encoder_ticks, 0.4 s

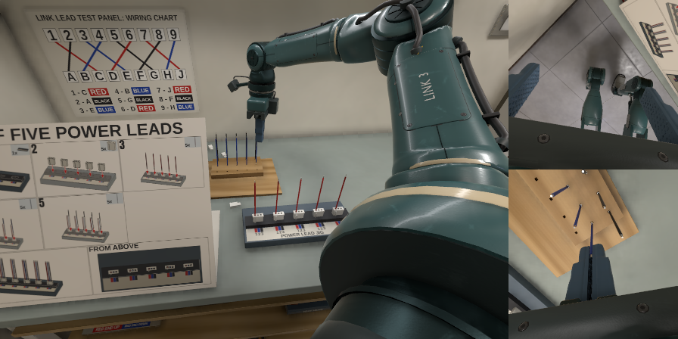R joints -42 132 23 72 129 -77 -31, 502 -457 118, 0 3 -100, 54 -84 -2, 1. L joints 140 38 -120 85 -53 98 -141, 461 233 269, 0 0 -100, 0 -100 0, 110. Torso joints 259. Base. Head -43 35. Camera 94 -60 404, 60 -55 -58, -68 -73 0
1575,3550,2310,2871,3519,1174,1691,1,3640,2482,685,3014,1442,3166,446,110,259,0,0,2048,1562,2448

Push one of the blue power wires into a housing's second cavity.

1686,3515,2289,2935,3494,1117,1716,0,3641,2482,686,3015,1442,3166,448,110,259,0,0,2048,1562,2448
